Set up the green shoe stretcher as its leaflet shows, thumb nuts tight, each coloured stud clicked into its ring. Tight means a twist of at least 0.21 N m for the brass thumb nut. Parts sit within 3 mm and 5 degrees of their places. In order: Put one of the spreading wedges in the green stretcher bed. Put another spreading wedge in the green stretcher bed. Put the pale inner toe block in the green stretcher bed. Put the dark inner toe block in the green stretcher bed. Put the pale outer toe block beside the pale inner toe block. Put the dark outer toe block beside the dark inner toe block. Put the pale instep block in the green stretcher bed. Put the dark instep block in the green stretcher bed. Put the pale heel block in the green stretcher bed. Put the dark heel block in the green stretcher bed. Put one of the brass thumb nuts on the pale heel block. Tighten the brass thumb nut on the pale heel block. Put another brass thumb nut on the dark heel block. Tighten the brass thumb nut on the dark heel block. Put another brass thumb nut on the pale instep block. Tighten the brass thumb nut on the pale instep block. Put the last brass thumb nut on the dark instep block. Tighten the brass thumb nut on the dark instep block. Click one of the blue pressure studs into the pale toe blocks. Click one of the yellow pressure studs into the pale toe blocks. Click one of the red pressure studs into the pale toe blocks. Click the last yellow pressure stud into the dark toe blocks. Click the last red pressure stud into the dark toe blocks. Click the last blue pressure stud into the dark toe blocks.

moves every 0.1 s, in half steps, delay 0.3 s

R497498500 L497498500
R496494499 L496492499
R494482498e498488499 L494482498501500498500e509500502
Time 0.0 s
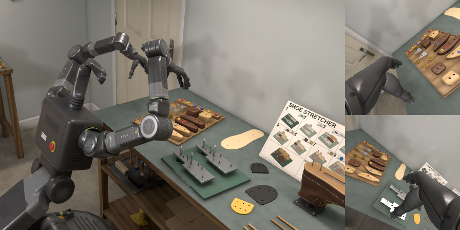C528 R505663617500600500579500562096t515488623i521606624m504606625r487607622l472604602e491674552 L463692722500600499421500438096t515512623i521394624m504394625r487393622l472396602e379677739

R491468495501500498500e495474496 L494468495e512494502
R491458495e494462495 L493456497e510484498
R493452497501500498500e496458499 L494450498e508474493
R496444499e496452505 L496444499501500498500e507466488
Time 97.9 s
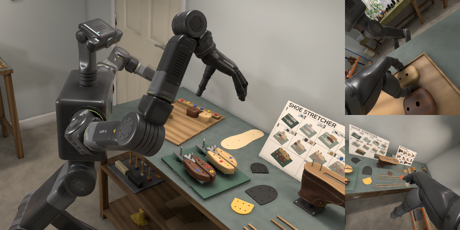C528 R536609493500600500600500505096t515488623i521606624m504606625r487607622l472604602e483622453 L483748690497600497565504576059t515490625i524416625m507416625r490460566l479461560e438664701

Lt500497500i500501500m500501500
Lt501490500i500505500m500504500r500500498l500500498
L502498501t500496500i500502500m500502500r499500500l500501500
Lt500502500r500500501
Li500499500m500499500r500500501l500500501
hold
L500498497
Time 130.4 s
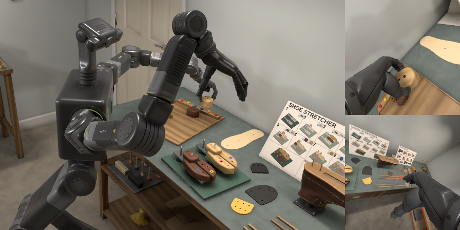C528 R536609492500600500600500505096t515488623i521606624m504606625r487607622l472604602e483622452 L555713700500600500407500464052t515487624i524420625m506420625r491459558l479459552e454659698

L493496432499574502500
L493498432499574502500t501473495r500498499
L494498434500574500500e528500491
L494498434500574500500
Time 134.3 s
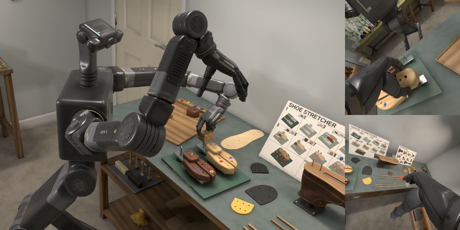C528 R537609492500600500600500505096t515488623i521606624m504606625r487607622l472604602e483622453 L548719624498600502582500557052t515487624i524420625m506420625r490457556l478459551e501666659

L499506502
L497508500
L496512502
L497518503
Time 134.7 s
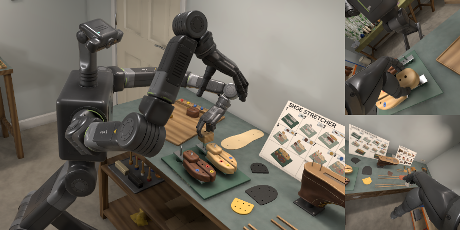C528 R536609492500600500600500505096t515488623i521606624m504606625r487607622l472604602e483622453 L548720624498600502582500557052t515487624i524420625m506420625r490457556l478459551e501666659

L496520505
L496522505500500503500
L495520506
L495520506
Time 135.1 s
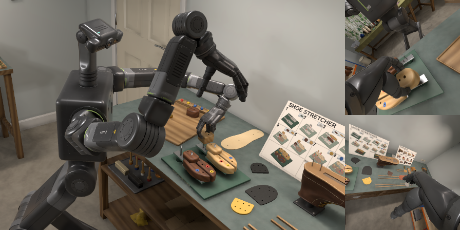C528 R536609492500600500600500505096t515488623i521606624m504606625r487607622l472604602e483622453 L548721623498600502582500557052t514487624i523420625m506420625r490457556l478459551e501667659

L496508502
hold
hold
hold
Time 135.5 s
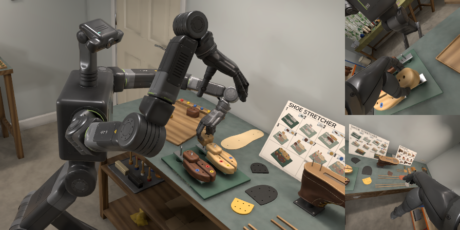C528 R537609492500600500600500505096t515488623i521606624m504606625r487607622l472604602e483622453 L548724624497600502582501557052t514488624i524421625m506420625r490457556l478459551e501668658

hold
L497498500
L499494502e497490500
L499494502
hold
L497498500
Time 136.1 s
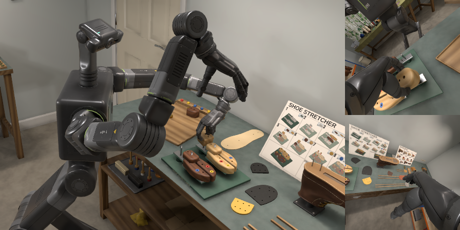C528 R537609492500600500600500505096t515488623i521606624m504606625r487607622l472604602e483622453 L548724624497600502582501557052t514488624i524421625m506420625r490457556l478459551e501668658

hold
L497500500
L497502500
L497504500
L497504500
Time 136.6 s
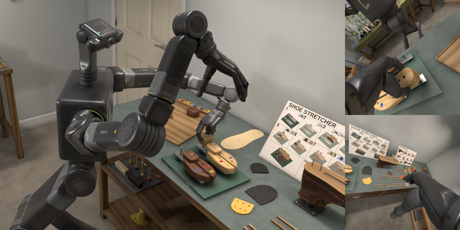C528 R536609492500600500600500505096t515488623i521606624m504606625r487607622l472604602e483622453 L548723624497600502582501557052t515488624i524421625m506420625r490457556l478459551e501667658

hold
hold
L497498500
L497494500
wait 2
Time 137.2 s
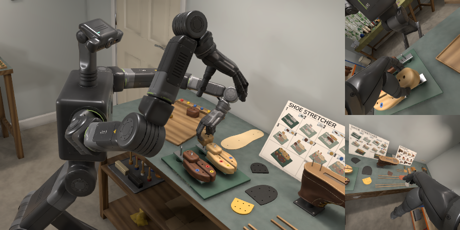C528 R536609492500600500600500505096t515488623i521606624m504606625r487607622l472604602e483622453 L548724624497600502582501557052t515488624i524421625m506420625r490457556l478459551e501667658

hold
L497498500
L497500500
L498502499
L497502500
L497504500
